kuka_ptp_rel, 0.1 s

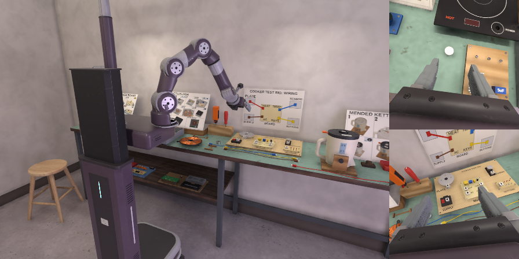R joints 38 17 30 103 131 34 27, 527 -431 291, 84 -12 -53, -14 -99 0, 94. L joints 51 46 48 47 -107 -32 -113, 500 550 93, 65 0 -76, 0 -100 0, 62. Torso joints 716. Base. Camera -815 -784 575, 85 43 -29, 45 -90 -1

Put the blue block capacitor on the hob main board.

R: PTP_REL {A1 -0.14, A2 -0.15, A3 0.06, A4 0.08, A5 0.22, A6 -0.07, A7 -0.15}
L: PTP_REL {A1 0.06, A2 0.29, A3 -0.22, A4 -0.12, A5 -0.15, A6 -0.09, A7 0.15}
SET_base({forward -4.0, left -26.6, turn_left 0.00})
